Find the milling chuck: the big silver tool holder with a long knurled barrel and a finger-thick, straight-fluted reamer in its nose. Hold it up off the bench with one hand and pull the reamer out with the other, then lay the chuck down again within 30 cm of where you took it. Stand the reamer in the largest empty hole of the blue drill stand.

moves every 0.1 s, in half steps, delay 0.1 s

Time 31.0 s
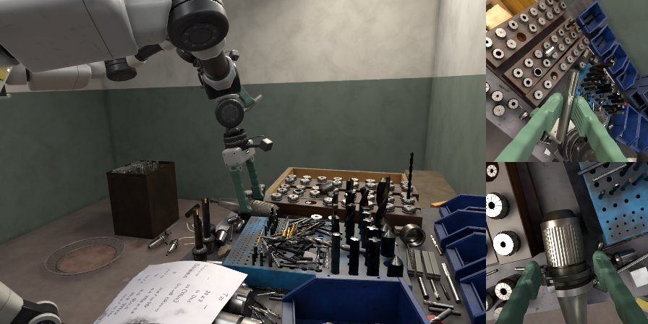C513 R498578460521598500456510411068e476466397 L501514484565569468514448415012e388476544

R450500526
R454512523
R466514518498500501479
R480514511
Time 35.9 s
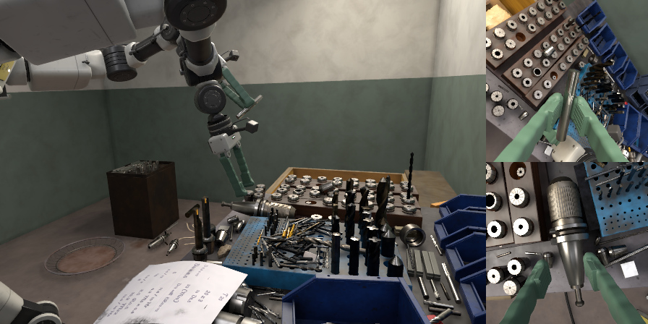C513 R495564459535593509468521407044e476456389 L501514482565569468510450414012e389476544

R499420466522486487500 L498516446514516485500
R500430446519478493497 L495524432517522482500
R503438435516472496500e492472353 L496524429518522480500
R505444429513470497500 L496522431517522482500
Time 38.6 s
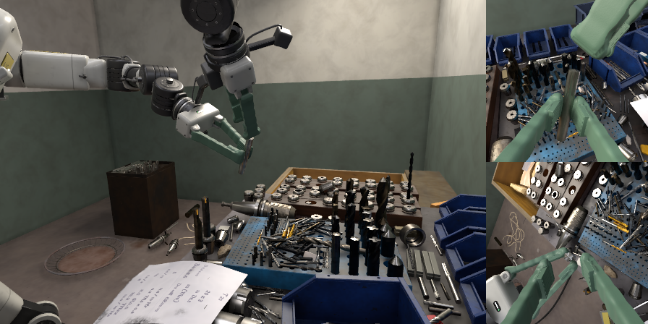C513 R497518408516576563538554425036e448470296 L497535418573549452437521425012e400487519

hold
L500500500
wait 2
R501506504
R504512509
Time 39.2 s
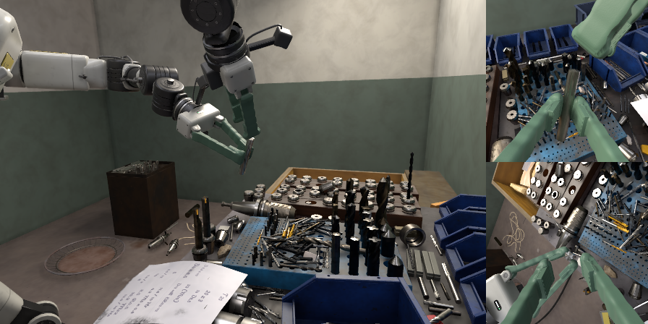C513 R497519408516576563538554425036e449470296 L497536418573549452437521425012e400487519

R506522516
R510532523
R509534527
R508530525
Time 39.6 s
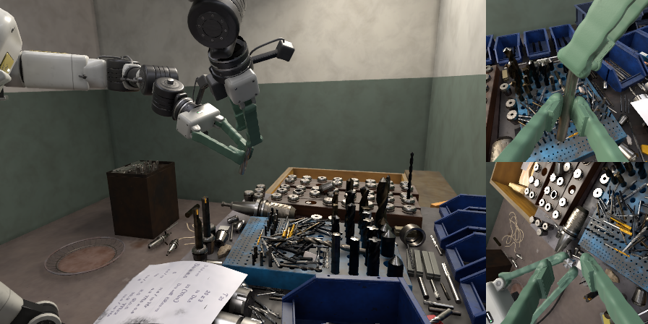C513 R499525413516576563538554425036e452470299 L497536418573549452437521425012e400487519

R506522516502500499500
R502514509
R501504504
hold
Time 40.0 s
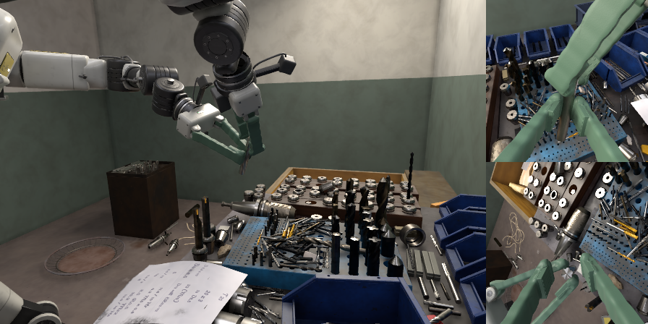C513 R500528415516575564539555426036e453470300 L497536418573549452437521425012e400487519

R500500500
R500502500500500500464
hold
hold
hold
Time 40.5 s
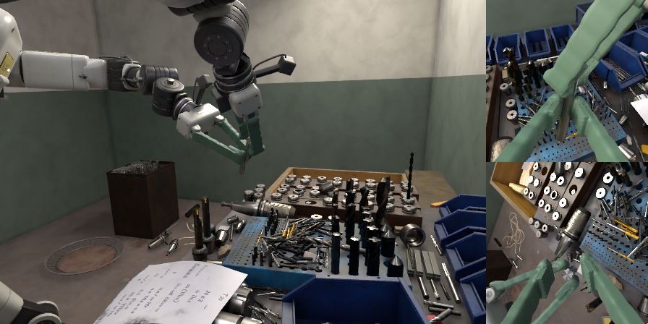C513 R500528415516575564539555426028e453470300 L497536418573549452437521425012e400487519

hold
hold
hold
hold
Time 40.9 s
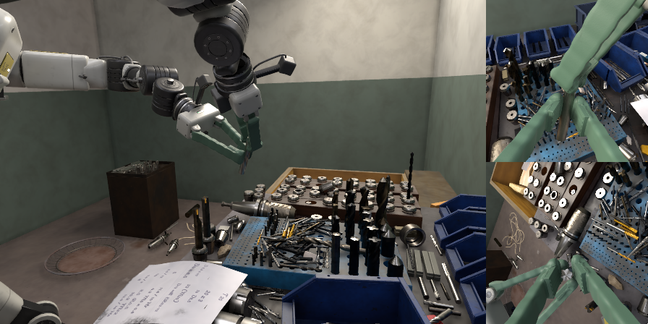C513 R500528415516575564539555426013e453470300 L497535418573549452437520425012e400487519

hold
hold
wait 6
R500496500
hold
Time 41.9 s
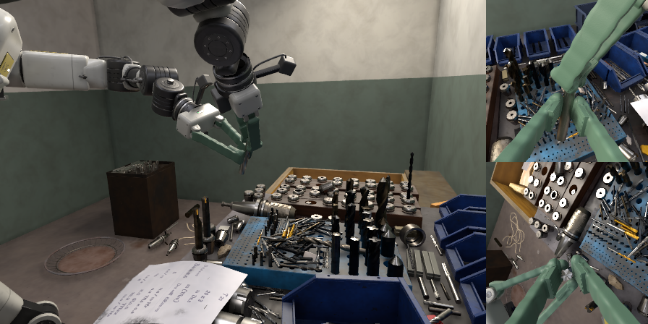C513 R500528415516575564539555426012e453470300 L497535418573549452437520425012e400487519

hold
L500502500502500501522
hold
hold
hold
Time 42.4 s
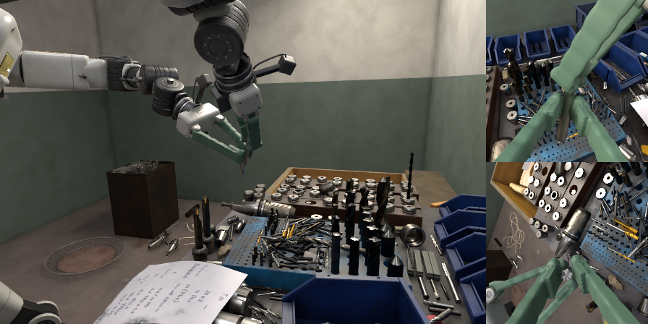C513 R500528415516575564539555426012e453470300 L497535418573549452436521426021e400487519

hold
hold
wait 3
L498498501
L493496504
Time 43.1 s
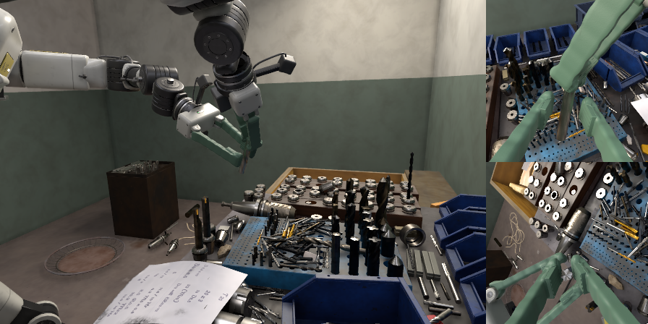C513 R500528415516575564539555426012e453470300 L497535418572549452436521426034e400487519

L484488512
R501500498498502499500 L472480519
R511498491496504499500 L462474525
R526496482492506498500 L457470530
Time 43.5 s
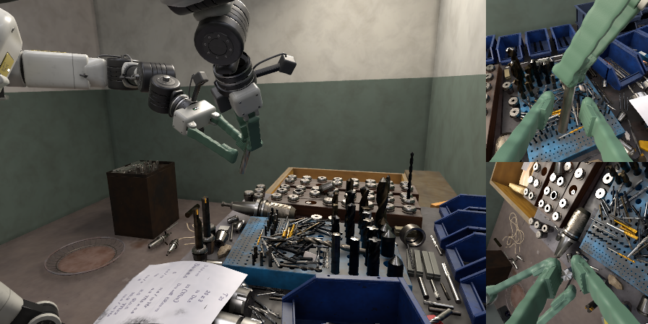C513 R500528415517576563538554425012e453470300 L493532421573549452437521426034e398485525

R546494469485510496500 L462474527
R564492455479514494500 L470480519
R579492447475518491500 L483488510
R587492440472520490500e524466533 L493494504
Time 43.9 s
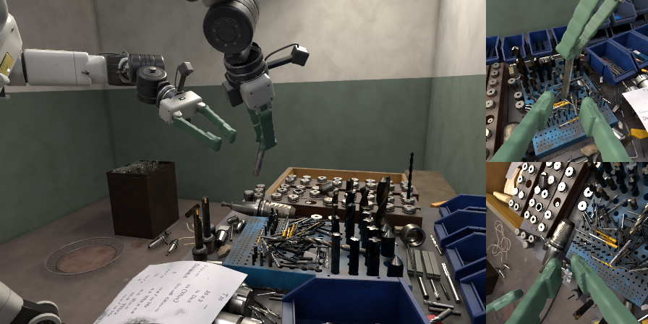C513 R511527407524582552533543416012e456466304 L485527426573549452437521425034e395482532

R589492437470522490500e526462540
R589492437470522490500e527464545
R588502437470522490500e527468547
R587512439472520490500
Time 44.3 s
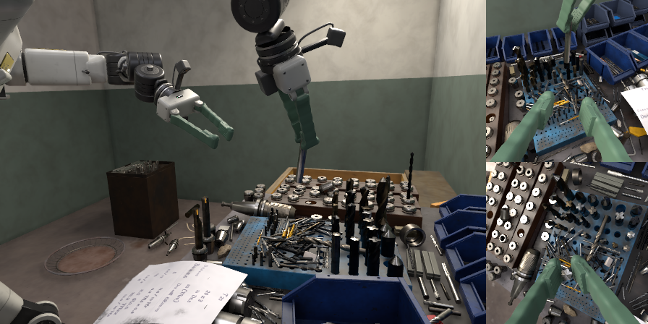C513 R530525394536589530522523405012e462459313 L484527426573549452437521426034e395482532

R577524446473518491500 L500500500
R564532453477516492500
R549528465484512491500
R533522478489508495500
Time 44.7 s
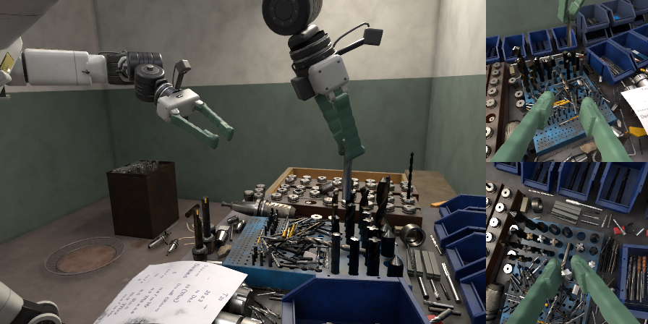C513 R546531383543590509511505401012e467458322 L485527426572549452437521426034e395482532

R518512488493504496500
R505504495
hold
hold
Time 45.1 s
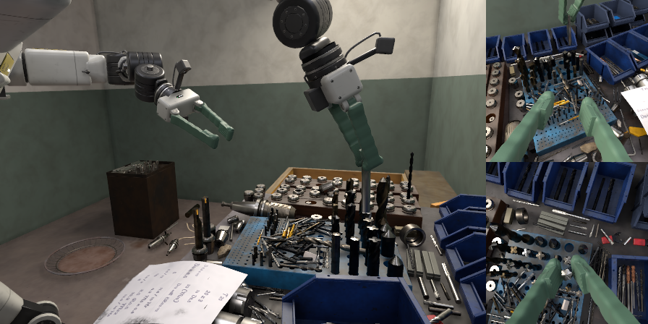C513 R549533381545589504508500400012e468458323 L485527426572549452437521426034e395482532

R510504501502500501500
R522508502501500502500
R538512504503500503500
R552518508505500503500
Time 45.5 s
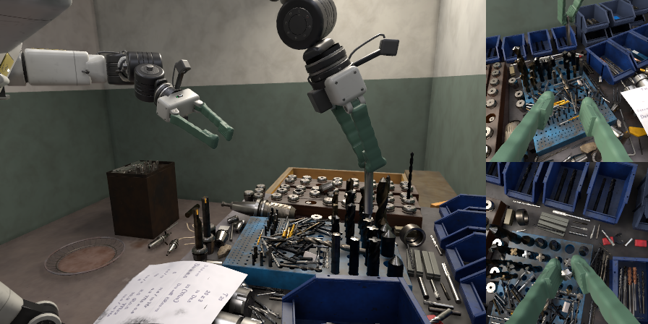C513 R552534381544590505508501400012e469458326 L484527426572549452437521426034e395482532

R554530508505500503500
R548540507503500503500e517506538
R532552504e514516526
R516562502e509528511 Le500492500
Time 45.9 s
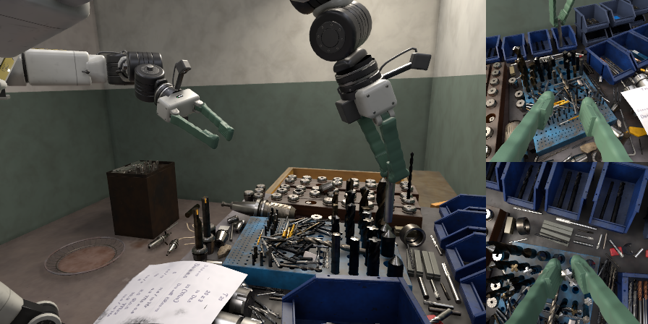C513 R563541382541591508508505400012e473461334 L485527426572549452437521426034e395482532

R504570501e506530502
R502568501
R500560500
R499550502
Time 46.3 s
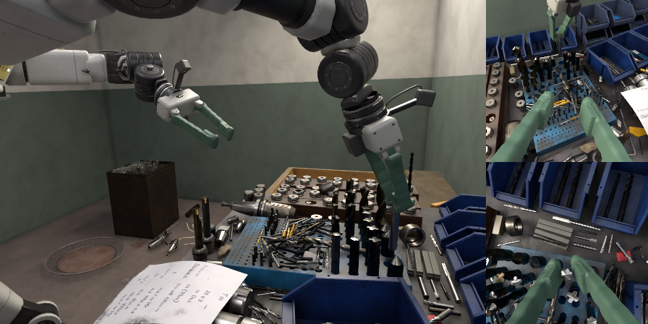C513 R564556383541591507508505400012e475467335 L484527426572549452437521426034e395481532

R498542499502500501500
R498534499
R500526500 L500500500
R500522500
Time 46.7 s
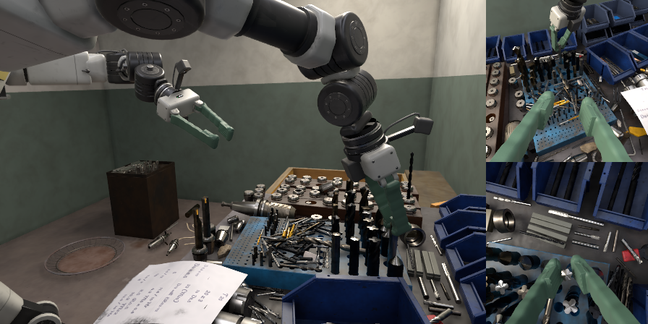C513 R564565383541591508508505400012e475471336 L484527426572549452436521426034e395481532

R500514500
R500508500
hold
hold
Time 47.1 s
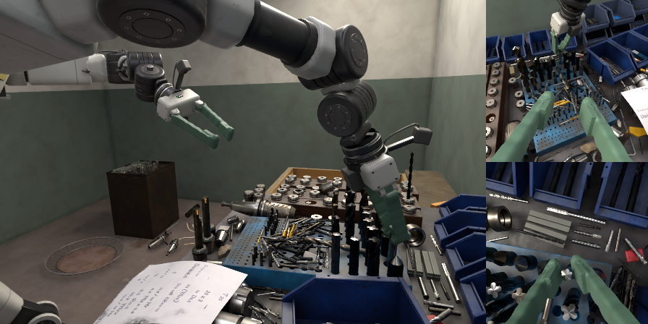C513 R564568383541591508508505400012e475472336 L485527426572549452436521426034e395481532

hold
R498500499500500500515
hold
hold
hold
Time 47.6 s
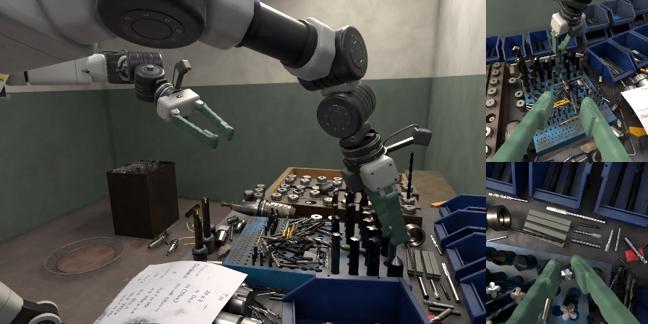C513 R564568383541591508508505400021e475472336 L485527426572549452436521426034e395481532

hold
hold
hold
hold
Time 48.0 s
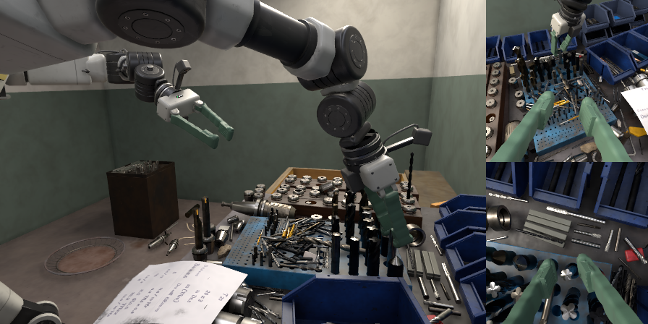C513 R564568383541591508508505400027e475472336 L485527426572549452436521426034e395481532

R500498500
R500492500
R500482500
R498468499
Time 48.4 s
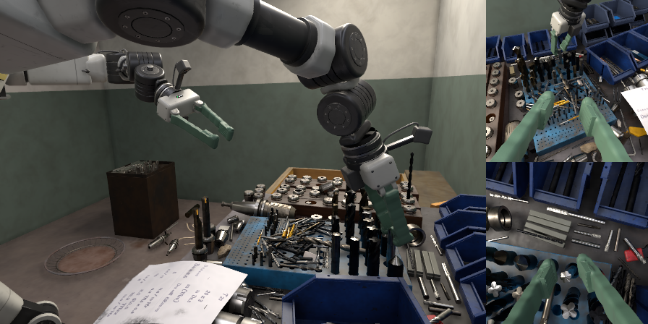C513 R564566383541591508508505400027e475472335 L485527426572549452436521426034e395481532

R492452500499500496500
R480438499499500489500
R466428497498502485500
R456422494497502481500e467474439
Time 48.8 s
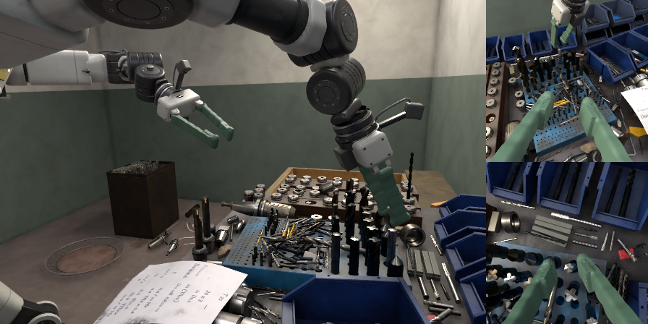C513 R560553382548588507508504400027e471467327 L485527426572549452436521426034e395481532

R452422495498500477500e463478436
R450428495498500477500
R459440497498500483500
R471460498499500489500
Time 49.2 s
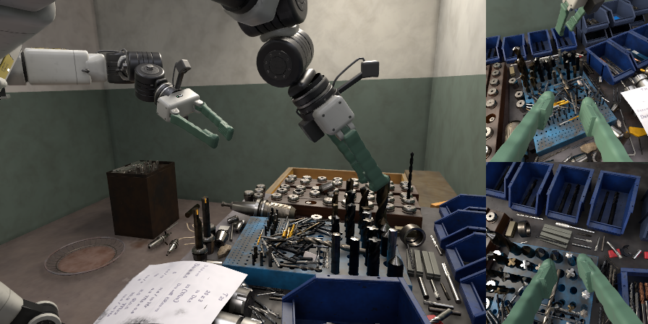C513 R550538381562578506508501400027e464464315 L484527426572549452436521426034e395481532

R485478500500500494500
R496492499
hold
R500500500
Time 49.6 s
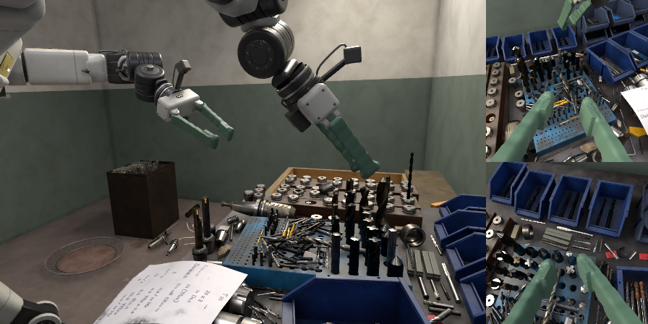C513 R548535381564577506508501400027e463464313 L485527426572549452436521426034e395481532

hold
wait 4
R501502498
hold
hold
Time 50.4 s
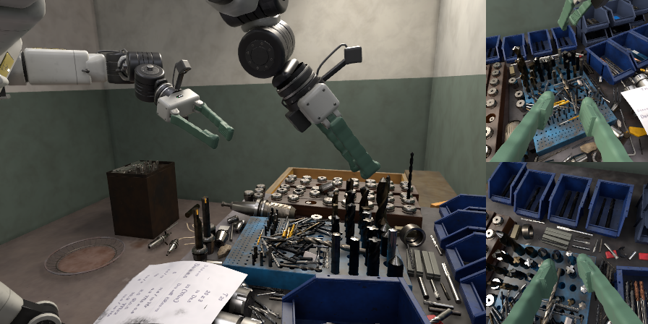C513 R548535381564577506508501400027e463464313 L485527426572549452436521426034e395481532

hold
hold
hold
hold
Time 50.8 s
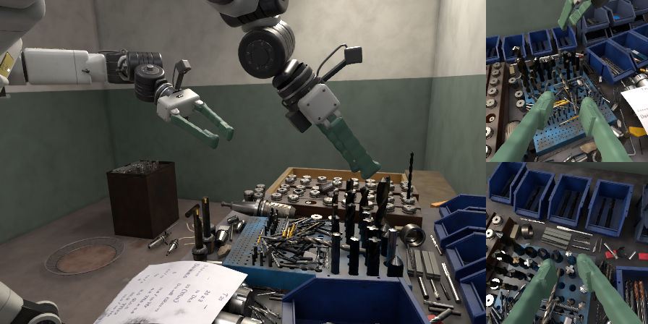C513 R548535381564577506508501400027e463464313 L485527426572549452436521426034e395481532

hold
hold
hold
hold
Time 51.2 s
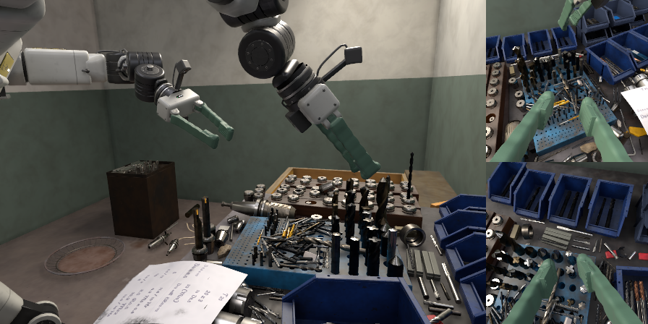C513 R548535381564577506508501400027e463464313 L485527426572549452436521426034e395481532

done
